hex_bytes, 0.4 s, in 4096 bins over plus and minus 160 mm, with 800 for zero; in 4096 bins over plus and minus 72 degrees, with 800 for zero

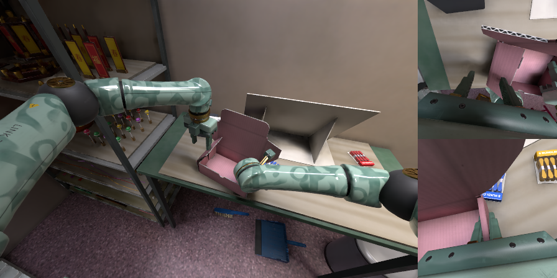R 182 514 337, 34 79 51, 84 -1 -55, 9. L -29 417 419, 1 100 0, 83 -1 -55, 56. Base. Head 11 43. Camera 547, 0 69 73, 100 0 0

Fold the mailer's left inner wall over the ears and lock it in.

800800800800800800FFF84D950A558098BE7FE7DB800800800800800
